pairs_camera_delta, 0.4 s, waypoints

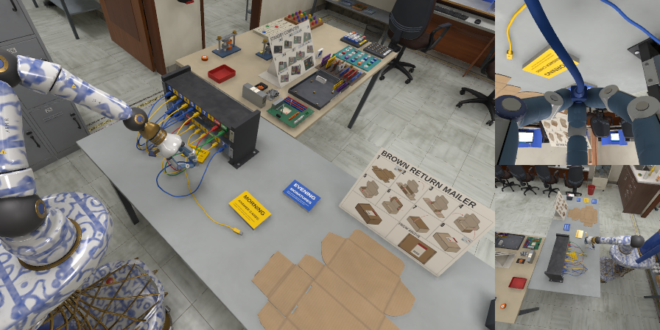R -203 -11 976, 58 53 62, 43 -85 32, 5, tips 0 -13 144, 12 8 145, -4 2 145. Base. Camera 944, 8 -64 -77

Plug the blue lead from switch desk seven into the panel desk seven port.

position x=-60 y=-66 z=+14 rotation rx=+1.2 ry=-10.0 rz=-13.7 grip=-5 thumb thumb_x=+1 thumb_y=+14 thumb_z=-8 index index_x=-16 index_y=-15 index_z=-12 middle middle_x=+13 middle_y=-8 middle_z=-10 | base forward=+0 left=+0 turn_left=+0.0
